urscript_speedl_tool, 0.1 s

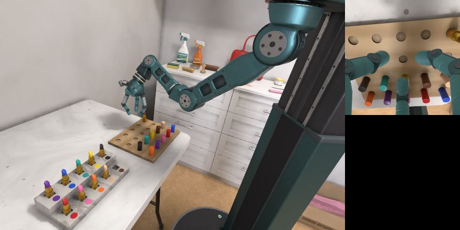R -133 426 823, 0 100 -1, 86 0 50, 41, tips 0 -29 152, 25 15 152, -25 14 152. Base. Camera 551, 6 46 89, 99 -12 0

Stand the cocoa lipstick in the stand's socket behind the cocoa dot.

speedl(in_tool([0.143, 0.178, 0.014, 0.00, 0.00, 0.00]), a=5)
rq_move(184)
set_thumb([0.000, 0.000, 0.000])
set_index([0.000, 0.000, 0.000])
set_middle([0.000, 0.000, 0.000])
set_base([0.000, 0.000, 0.00])
